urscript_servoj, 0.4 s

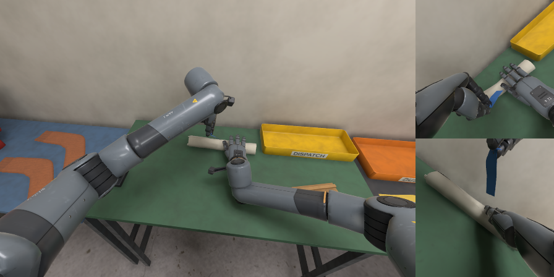R joints 49 36 -84 86 -7 -61 104, 639 -48 -14, 35 -1 -94, 93 -6 35, 28, tips 58 103 74, 33 143 97, 6 153 101, -22 144 98. L joints 54 26 -42 86 41 -92 46, 638 52 142, -27 2 -96, -96 9 27, 0, tips 14 -39 124, 24 -49 124, 6 -45 65, -13 -42 58. Torso joints 719. Base. Camera 129 8 607, 71 7 -70, 10 -100 0
servoj([0.8555, 0.6204, -1.4701, 1.5065, -0.1299, -1.0628, 1.8192]) # right
rq_move(180) # right
set_thumb([0.058, 0.103, 0.074]) # right
set_index([0.033, 0.143, 0.097]) # right
set_middle([0.006, 0.153, 0.101]) # right
set_ring([-0.022, 0.144, 0.098]) # right
servoj([0.9388, 0.4497, -0.7404, 1.5071, 0.7128, -1.6032, 0.8036]) # left
rq_move(255) # left
set_thumb([0.014, -0.039, 0.124]) # left
set_index([0.024, -0.049, 0.124]) # left
set_middle([0.006, -0.045, 0.065]) # left
set_ring([-0.013, -0.042, 0.058]) # left
set_torso([0.719])
set_base([0.000, 0.000, 0.0000])

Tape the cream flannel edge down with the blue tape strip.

servoj([0.8603, 0.6114, -1.4742, 1.4918, -0.1051, -1.0626, 1.8015]) # right
rq_move(179) # right
set_thumb([0.059, 0.102, 0.074]) # right
set_middle([0.006, 0.152, 0.102]) # right
servoj([0.9416, 0.4479, -0.7411, 1.4988, 0.7145, -1.6003, 0.8008]) # left
set_thumb([0.018, -0.048, 0.121]) # left
set_index([0.023, -0.041, 0.121]) # left
set_ring([-0.013, -0.041, 0.058]) # left
set_base([0.000, 0.000, -0.0003])
